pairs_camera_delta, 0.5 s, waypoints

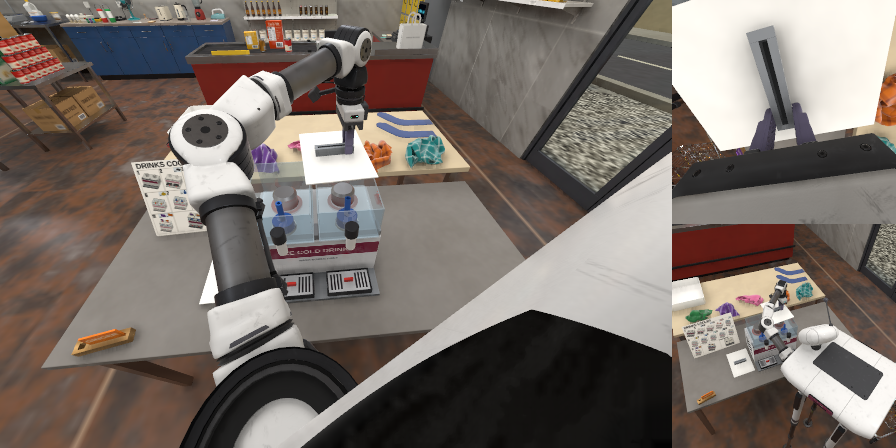R 32 -218 630, -1 65 76, -18 -74 64, 24. Base. Camera 742, 0 -67 -74

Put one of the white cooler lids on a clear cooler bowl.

position x=+0 y=+41 z=+28 rotation rx=-0.4 ry=+3.2 rz=+3.8 grip=-24 | base forward=+0 left=+0 turn_left=+0.0
